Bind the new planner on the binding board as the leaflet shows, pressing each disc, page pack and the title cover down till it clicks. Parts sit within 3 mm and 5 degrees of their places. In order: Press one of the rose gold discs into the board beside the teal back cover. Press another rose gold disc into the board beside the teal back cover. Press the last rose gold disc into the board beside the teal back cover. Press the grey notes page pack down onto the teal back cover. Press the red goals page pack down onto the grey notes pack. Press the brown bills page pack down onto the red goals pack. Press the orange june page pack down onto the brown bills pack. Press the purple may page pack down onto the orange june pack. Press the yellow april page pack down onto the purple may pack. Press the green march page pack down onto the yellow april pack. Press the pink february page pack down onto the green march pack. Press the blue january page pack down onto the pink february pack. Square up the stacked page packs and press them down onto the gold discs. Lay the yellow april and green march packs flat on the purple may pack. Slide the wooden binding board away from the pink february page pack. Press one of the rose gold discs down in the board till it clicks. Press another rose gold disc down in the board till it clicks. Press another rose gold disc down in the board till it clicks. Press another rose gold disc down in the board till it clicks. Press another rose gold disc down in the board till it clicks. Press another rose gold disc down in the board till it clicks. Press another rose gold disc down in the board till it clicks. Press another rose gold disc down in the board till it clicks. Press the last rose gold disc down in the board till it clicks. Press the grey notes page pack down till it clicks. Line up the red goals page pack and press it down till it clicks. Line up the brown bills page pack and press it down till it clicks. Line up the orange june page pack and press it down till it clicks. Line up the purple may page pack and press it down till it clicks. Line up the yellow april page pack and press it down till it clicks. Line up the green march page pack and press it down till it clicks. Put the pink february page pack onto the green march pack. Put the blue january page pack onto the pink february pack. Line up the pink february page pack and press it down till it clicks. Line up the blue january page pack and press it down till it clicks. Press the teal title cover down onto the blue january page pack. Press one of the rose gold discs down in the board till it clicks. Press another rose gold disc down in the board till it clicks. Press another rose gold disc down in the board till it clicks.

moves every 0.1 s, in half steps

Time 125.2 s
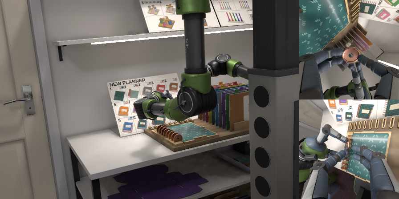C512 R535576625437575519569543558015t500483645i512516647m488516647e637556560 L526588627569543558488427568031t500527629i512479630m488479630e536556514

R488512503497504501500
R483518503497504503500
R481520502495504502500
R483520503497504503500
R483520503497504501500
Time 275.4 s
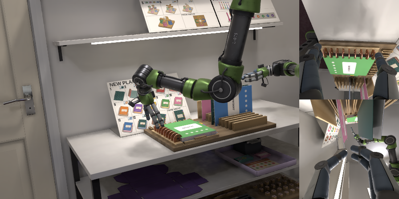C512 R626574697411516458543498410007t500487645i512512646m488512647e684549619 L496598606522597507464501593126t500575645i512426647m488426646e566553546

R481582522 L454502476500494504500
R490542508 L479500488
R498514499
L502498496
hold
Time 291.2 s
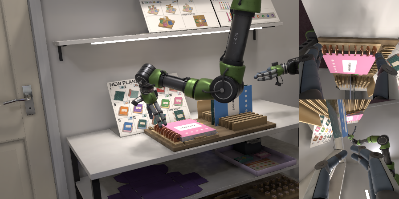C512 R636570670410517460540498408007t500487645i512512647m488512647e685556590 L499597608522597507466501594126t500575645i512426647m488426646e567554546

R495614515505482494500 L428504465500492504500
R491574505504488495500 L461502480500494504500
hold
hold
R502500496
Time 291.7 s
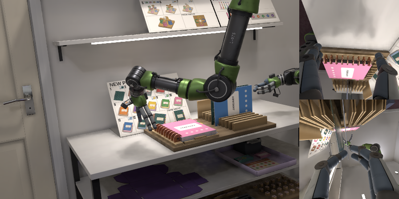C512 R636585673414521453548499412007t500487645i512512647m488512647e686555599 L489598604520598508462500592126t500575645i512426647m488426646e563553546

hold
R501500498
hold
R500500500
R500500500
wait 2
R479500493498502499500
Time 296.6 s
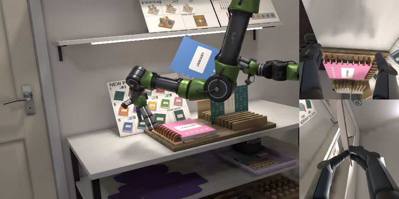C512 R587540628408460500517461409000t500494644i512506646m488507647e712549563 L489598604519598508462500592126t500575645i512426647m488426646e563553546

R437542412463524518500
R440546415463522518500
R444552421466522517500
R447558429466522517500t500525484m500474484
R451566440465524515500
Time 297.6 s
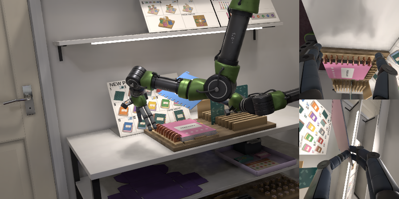C512 R565570606428458555500420440000t500494643i512507646m488507647e689556585 L489598604519598508462500592126t500575645i512426647m488426646e563553546

R471606487463528505500
R476606485466524506500
R486594487476516504500
R496576494488508503500
R501554498
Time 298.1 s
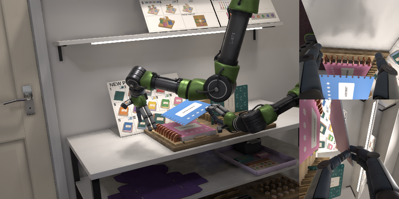C512 R561591604438468571496410456000t500494643i512507646m488507647e670555580 L489598604520598508462500592126t500575645i512426647m488426646e563553546

R503534499
R503518499
R503506499
Ri500476486
hold
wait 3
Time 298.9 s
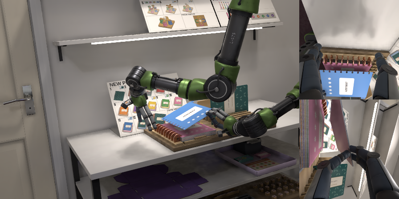C512 R562594604437468571496410456000t500494643i512507646m488507647e668554579 L489598604520598508462500592126t500575645i512426647m488426646e563553546

R504496500
hold
Rt500523487m500473483
R503498499
hold
hold
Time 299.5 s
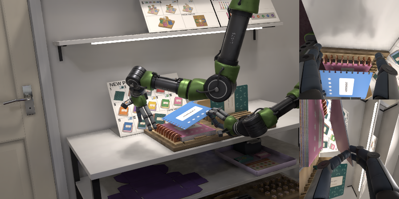C512 R562594604437468571496410456000t500494644i512507646m488507647e668554579 L489598604520598508462500592126t500575645i512426647m488426646e563553546

R504516502499500506500
R505532503499500511500
R505540503499500513500
R504534500
R503526499497500505500
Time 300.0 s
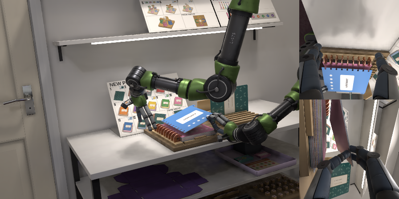C512 R562600605440465572501410457000t500494644i512507646m488507647e664553578 L489598604520598508462500592126t500575645i512426647m488426646e563553546

R503520499
hold
hold
hold
hold
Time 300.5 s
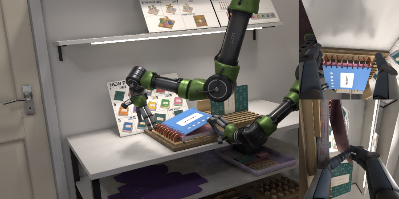C512 R562602605440465572502409458000t500494644i512507646m488507647e661553577 L489598604519598508462500592126t500575645i512426647m488426646e563553546

R496500498503498499500 L526496510501500498500
R493502497 L550492521
R489500495 L571490528500500496500
R490498493 L574488530
R490498493 L574490532500498496500
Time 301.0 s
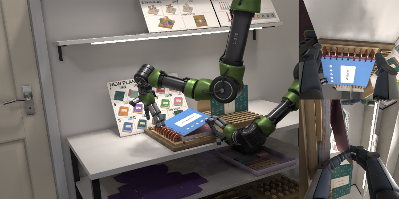C512 R560603604439465571501410457000t500494644i512507646m488507647e659552576 L500597608521597508462501592126t500575645i512426647m488426646e568554545

R490498493t500522488i500475485m500472482 L574490532502498496500
R493500497500500500500 L572490531503498495500
R496498498497500497500 L572492531
R500500500492502494500 L570498530502500496500
R504502500486504491500 L568508529
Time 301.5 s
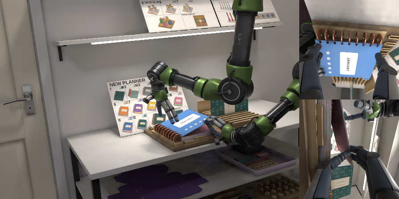C512 R559603603438469572499409459000t500494644i512507646m488507647e658552576 L515596615524597509461501592126t500575645i512426647m488426646e576555542

R505504498480506491500 L559518525
R505506498476506491500 L546522519
R503506497471508491500 L530526512
R503506499471508491500 L519526507500500500500
R503506499472506489500 L510528502
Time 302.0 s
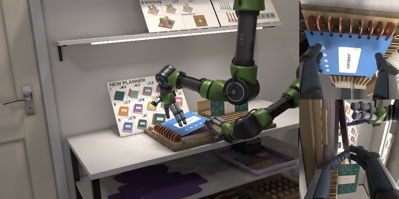C512 R559605603441487580491403478000t500493644i512506646m488506646e662553577 L523601619524597509461501592126t500575645i512426647m488426646e580556540

R502504501474506490500 L506528501
R503502499481504493500 L503528499
L503526499
L503524499
L503518499
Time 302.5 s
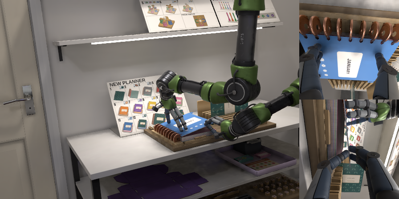C512 R559606603442498582486402488000t500493645i512506646m488506646e664554578 L523607619524597509461501592126t500575645i512426647m488426646e580556540

L503510499
L503506499
hold
Lt500499501
hold
Rt500519491i500482491m500480489 Li500502500
Rt500507497i500494497m500493497
Rt500499500i500501500m500501500
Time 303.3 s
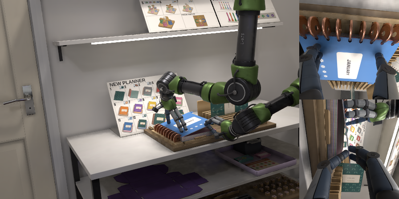C512 R559606603442498582486402488000t500492645i512506646m488506646e664553578 L523608619524597510461500592126t500576646i512425646m488426646e581556540

Rt500498500i500502500m500502500 Li500502501
Rt500497500i500503500m500503500
hold
Rt500500499m500502500
Lt500498500i500503501
hold
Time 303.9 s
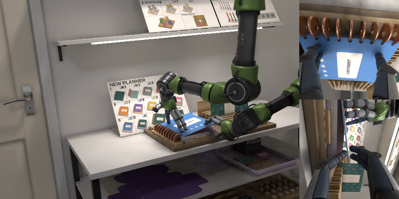C512 R559606603442498582487402488005t500487645i512509646m488509646e664554578 L523608619524597510461501592126t500575645i512425646m488426646e581556540

R504500495 Li500503502
R507500490
R511502481t500502499
R514502474 Lt500499501i500504502
R519500463
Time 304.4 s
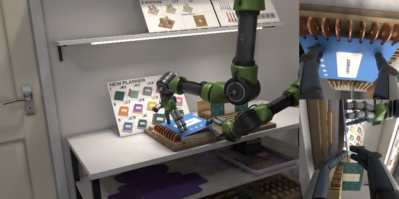C512 R561606601442498582487402488005t500487645i512509646m488509646e665554578 L523608619524597509461501592126t500575645i512425647m488426646e580556540

R522490457502498501500t500503499 L503502497
R521456474512492499500 L503492499i500504501
R517420497525484498500t500500501i500502500m500502500 L506484501500502500500
R516396514536478499500t500498501 L527484513500508500500
R517392515539474501500 L551492523498518499500t500501499i500498499
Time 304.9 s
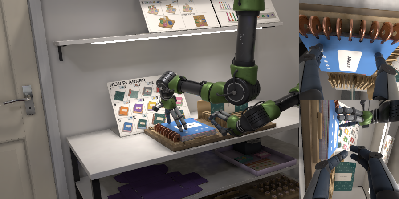C512 R564596597436490576487404477005t500489645i512510646m488511646e673555580 L524607619525597509462502593126t500574646i512430648m488426646e580556540

R518396513541474501500 L572500531498524499500t500501500i500497499
R518398513540474503500i500501500 L574504532498524499500i500497499
R519402515542474504500 L554512522500518500500
R522404519541474506500 L528520511
R526408525542474504500 L508526502
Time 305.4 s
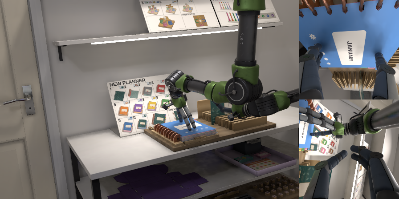C512 R567574600423470557495415448007t500487645i512512646m488511646e688556586 L536608625526597504476503597126t500575646i512427647m488426646e582556540

R527410532543474502500 L503526499
R530414540542476500500 L502532496
R530416549543476498500 L502538496t500500499
R533420557542478495500 Lt500501499
R538424566543478493500 L503534495i500503501
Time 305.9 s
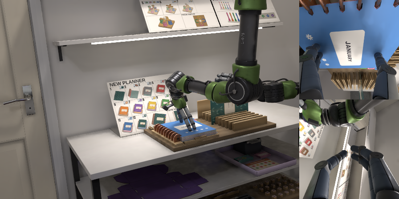C512 R574555607415457530507434425007t500487645i512512646m488511646e706553587 L536609625525597505476501597126t500574646i512423645m488426646e581556540

R545430576542480491500 L503522493497500497500t500502499i500504502
R551434585541482488500 L503510493i500505502
R561440592540484485500 L503504495t500502499i500505502
R568446595541486483500 L502502496i500505502
R579456596539486483500 L505502498
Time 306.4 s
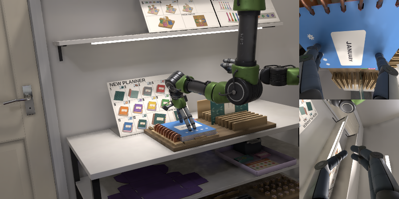C512 R585541625408460505513459410007t500487645i512512646m488511646e716549569 L536609625526597504476503597126t500576645i512425646m488426646e582556540

R585466597537488482500 L509502500
R593480595535486481500 L512502503i500504502
R596496597534486478500 L512502503t500500501
R600514594532486477500 L502488501t500499501
R601530592530484474500 L490470493
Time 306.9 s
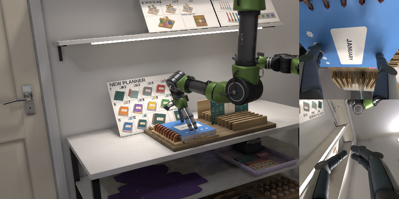C512 R604538645404476487518482403007t500487645i512512646m488511646e697551557 L537608625526597504476503597126t500577645i512427647m488426646e582556539

R599544587525484474500 L460446482
R597554582523482473500 L432430466i500498499
R591564579519482473500 L405434454500498500500
R585570579517480473500 L389452445499496502500
R576580579514480474500 L381478443500490504500
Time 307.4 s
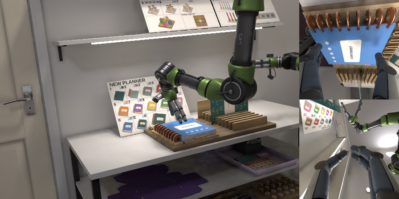C512 R624551663404498472528493404007t500487645i512512646m488511646e685555575 L523597619526596504475502597126t500576645i512427647m488426646e577555543

R566588577514478475500 L377496441499488506500
R551598572515478478500 L375508440501484507500
R532608563514476480500 L375510440501484507500
R511618549512478484500 L390510447501486507500
R492622532510482487500 L414508458499490506500
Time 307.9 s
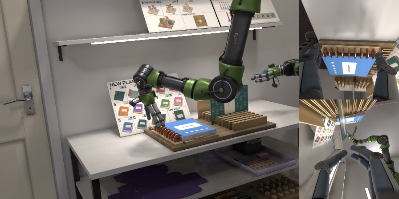C512 R634573677411516457543497410007t500487645i512512646m488511646e685555599 L496597607522597508465500594126t500576645i512427647m488426646e566553546

R486594516508488493500 L446504473
R491552505 L475500486499496502500
R498516499503498497500
hold
R501500498
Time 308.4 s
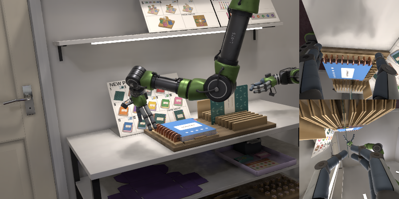C512 R633585679414521453548499412007t500487645i512512646m488511646e685553606 L489598604520598508462500592126t500576645i512427647m488426646e563553546

L501500498
L503500499
L516500508500502500500
R501498498 L536496517498504499500
L569496532495508496500
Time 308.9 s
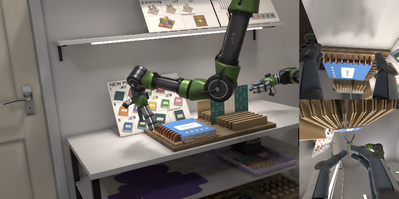C512 R632585680414521453548498412007t500487645i512512646m488511646e685553606 L491598605520598508463501593126t500576645i512427647m488426646e564553546

L596492544494510495500
L615492555492512494500
L623492559492512494500
L625492560493512492500
L624494557493512492500
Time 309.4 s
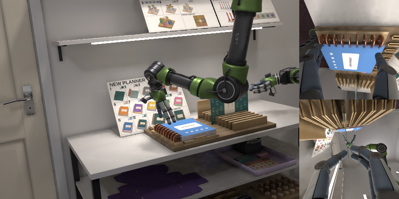C512 R633585680414521453548498412007t500487645i512512646m488511646e685553606 L514597616524597500470507595126t500576645i512427647m488426646e573555545

L624494557493512492500
L624496557493512492500
L621504558496510494500
L620516555498506495500
L604528546
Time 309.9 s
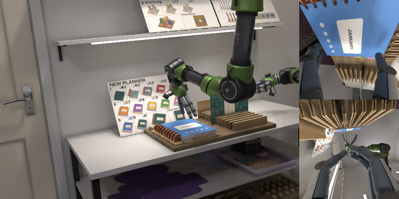C512 R633585680414521453548498412007t500487645i512512646m488511646e685553606 L541597628528596493479513597126t500576645i512427647m488426646e578555545

L584534537
L555534523
L534528513
L515518505
hold
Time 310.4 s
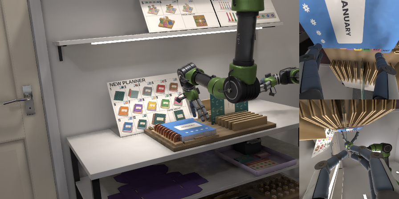C512 R633585680414521453548498412007t500487645i512512646m488511646e685553606 L553604634529596493479514597126t500576645i512427647m488426646e581555544

L501502498
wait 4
L499498497
hold
hold
L500498496
hold
hold
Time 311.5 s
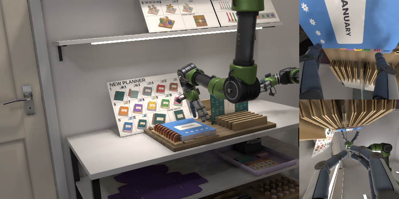C512 R633585680414521453548498412007t500487645i512512646m488511646e685553606 L553604633529596493479513597126t500576645i512427647m488426646e581555544

L501506498
L501514498
L502518496
L501516498
L499514497
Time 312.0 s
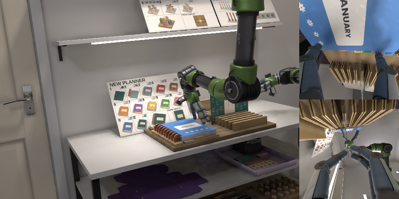C512 R633585680414521453548498412007t500487645i512512646m488511646e685553606 L553606633529596493479513597126t500576645i512427647m488426646e581555543

L501510498
L501506498
L503504499
L504504500t500499500
hold
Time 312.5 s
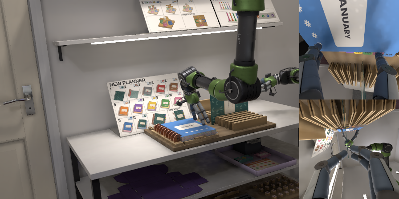C512 R633585679414521453548499412007t500487645i512512646m488511646e685553606 L553608633528596494479512597126t500576645i512427647m488426646e581555543

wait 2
L503502499t500499501
L504504500
hold
L504504500
hold
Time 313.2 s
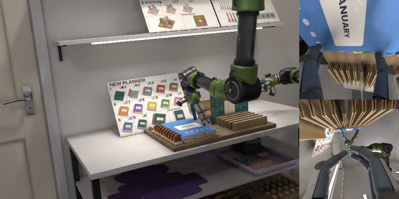C512 R633585679414521453548499412007t500487645i512512646m488511646e685553606 L554608634528596495478512597126t500575645i512427647m488426646e581555543

hold
L503504497
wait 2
L502498496
L500494496
L496492494
L493490492t500498500
L494496495
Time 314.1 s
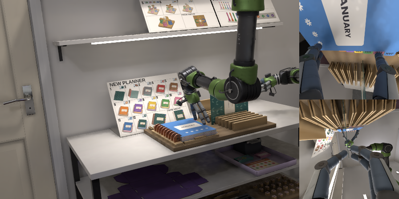C512 R633585680414521453548498412007t500487645i512512646m488511646e685553606 L554607633529596494479513597126t500575646i512427647m488426646e581556543

L497504497t500500499
L501510498t500501500
L503512499
L503510499t500501500
L504510500
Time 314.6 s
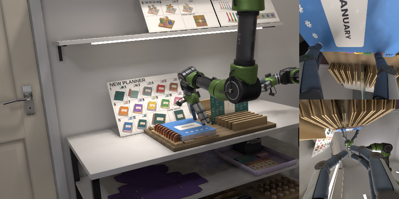C512 R633585679414521453548499412007t500487645i512512646m488511646e685553606 L553607633528596494479512597126t500574646i512427647m488426646e581555543

L506508501
L508508502
Lt500501500
hold
hold
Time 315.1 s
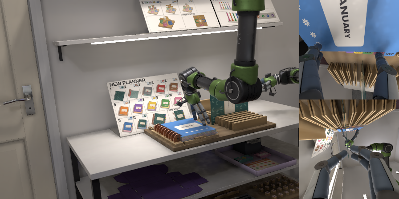C512 R633585679414521453548499412007t500487645i512512646m488511646e685553606 L554608634528596495478511597126t500576645i512427647m488426646e582556542

hold
L502506496
L503506495t500499501
L503506493
Lt500498501
L505506494t500497501
Lt500496501
hold
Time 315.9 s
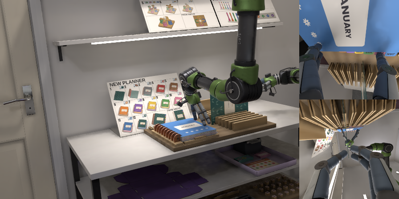C512 R633585680414521453548498412007t500487645i512512646m488511646e685553606 L554608633528596495478511597126t500578644i512427647m488426646e582556542

Lt500495502
Lt500494502
hold
L503506493t500494502
L504506491t500493503
L505506489
L507506490
Lt500492504
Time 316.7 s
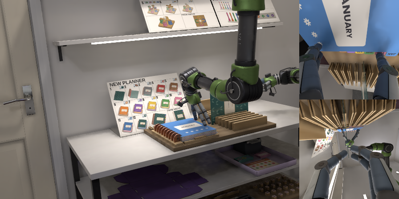C512 R633585680414521453548498412007t500487645i512512646m488511646e685553606 L555608633528596495478511597126t500577644i512427647m488426646e582556541

hold
L503506493t500491504
hold
Lt500491503
L503506493
L502502496t500491503
L498496499
L492490503t500492503
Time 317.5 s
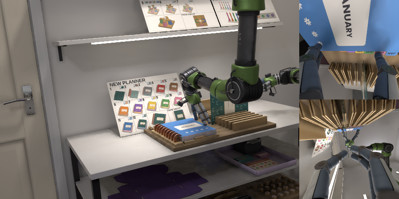C512 R633585680414521453548499412007t500487645i512512646m488511646e685553606 L555607633528596495479511597126t500573646i512427647m488426646e582556542

L487488505
L487494505t500497501
L491502505t500503499
L498512499t500506498
L504514495t500507497
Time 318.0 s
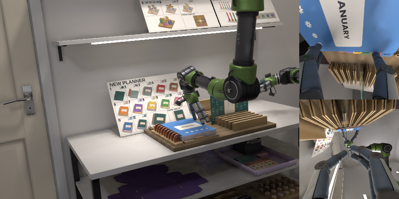C512 R633585680414521453548498412007t500487645i512512646m488511646e685553606 L553607634529596493479513597126t500569648i512427647m488426646e581555544

L508514493t500507497
L510512493t500507497
L509510495t500505498
L509508495
hold
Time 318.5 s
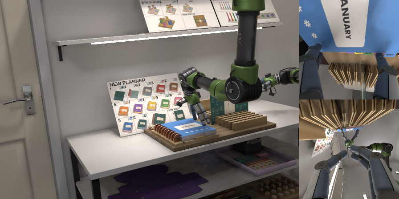C512 R633585679414521453548499412007t500487645i512512646m488511646e685553606 L554608633528596495478511597126t500577644i512427647m488426646e582556542

Lt500501500
Lt500500501
Lt500499501
Lt500498501
Lt500497501
L500500500
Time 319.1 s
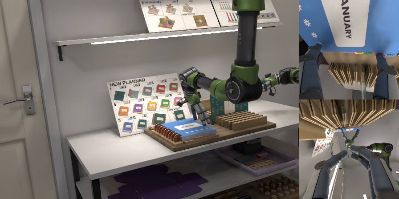C512 R633585679414521453548499412007t500487645i512512646m488511646e685553606 L554608633528596495478511597126t500578644i512427647m488426646e582556542

L497492501t500496502
L495480502
L495472502t500496502
L496474500t500498500
Lt500500499
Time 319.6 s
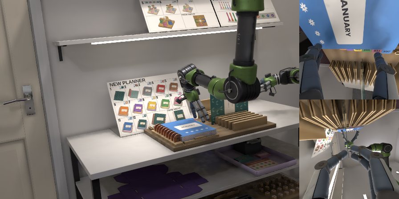C512 R633585680414521453548498412007t500487645i512512646m488511646e685553606 L553604634529596493479513597126t500573646i512427647m488426646e581555544

Lt500502499
hold
Lt500501500
L497498503
L473494516496504500500
L448488531492506498500
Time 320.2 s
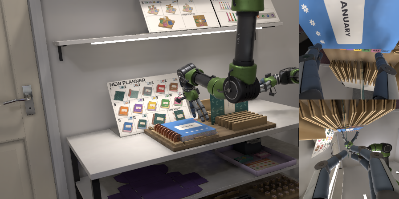C512 R633585679414521453548499412007t500487645i512512646m488511646e685553606 L552604634529595493479514597126t500575646i512427647m488426646e580555545

L427488544488510497500
L424494546486508496500
L439506536490506498500
L461516522
L482526505
